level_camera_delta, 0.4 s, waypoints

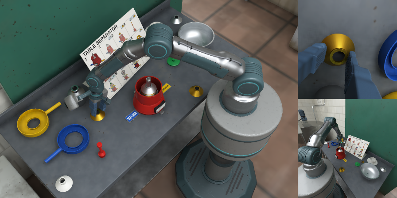R -279 1407 888, -16 98 -14, -69 -21 -69, 40. Base. Camera 1442, 0 82 57, 100 0 0

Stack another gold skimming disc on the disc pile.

R498503503499520500495 B500500500
